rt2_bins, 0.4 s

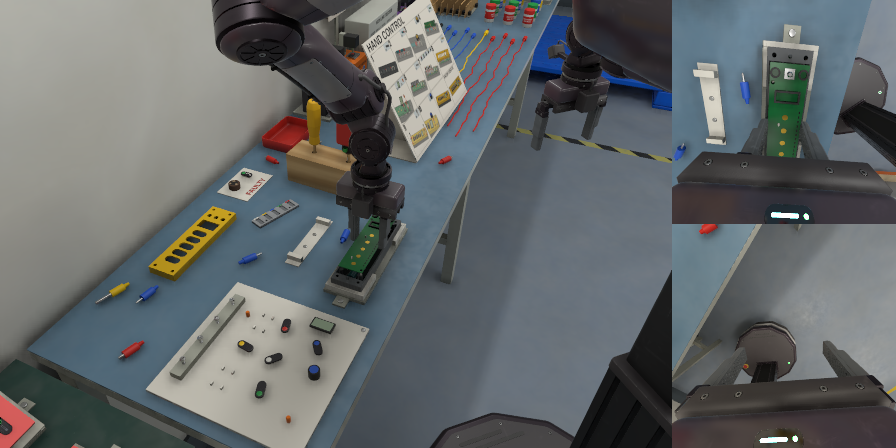R 403 -186 936, 0 0 -100, 0 -100 0, 110. L 358 244 837, 0 0 -100, -70 -71 0, 45. Base. Camera -353 550 1493, 74 -25 -63, -33 -94 -1

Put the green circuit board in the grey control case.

0 128 128 128 128 128 128 0 128 127 121 130 128 128 175 128 128 128
